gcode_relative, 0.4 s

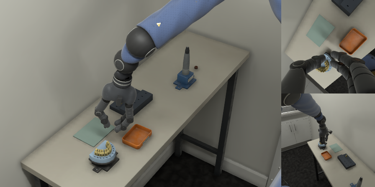R 718 125 121, 14 15 -98, -64 -75 -20, 13, tips 0 -19 177, 15 17 178, -15 17 178. Base. Camera -181 795 1126, 59 -52 -62, -67 -75 0

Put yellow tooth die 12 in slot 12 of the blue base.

G91 G1 X20.0 Y-19.4 Z2.9 A-0.9 B-0.2 C-27.2 S13.1
